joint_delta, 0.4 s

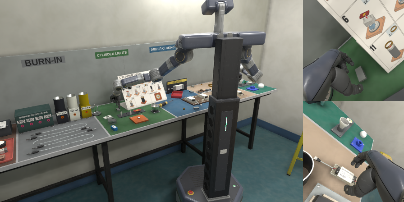R joints 58 48 -68 76 9 -86 75, 533 -450 117, 0 0 -100, 37 -93 0, 57, tips 15 11 124, 24 82 125, 7 83 125, -10 40 66, -21 39 60. L joints 44 56 73 46 -16 -71 -86, 376 676 51, 0 0 -100, -97 -24 0, 38, tips 15 -11 125, 15 -83 125, 6 -44 74, -10 -40 66, -22 -39 60. Torso joints 663. Base. Camera -1352 673 733, 92 -15 -36, -17 -98 -3

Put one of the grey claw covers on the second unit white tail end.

R500499498502499501500501t500500500i500500500m500500500r500500500l500501499 L510496498469502525500499t500498500i500502500m500500500r500500500l500500500 B500500500
